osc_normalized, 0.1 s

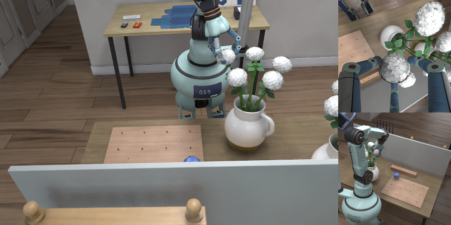R 305 2 421, 23 29 -93, 79 50 35, 67, tips 0 -42 147, 36 20 146, -36 20 146. Base. Camera 1233 -304 930, -78 6 -63, 13 99 -6

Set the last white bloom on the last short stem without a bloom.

[-0.008, 0.001, -0.001, 0.000, 0.000, 0.000, 0.26, 0.000, 0.000, 0.000, 0.000, 0.000, 0.000, 0.000, 0.000, 0.000, 0.000, 0.000, 0.000]
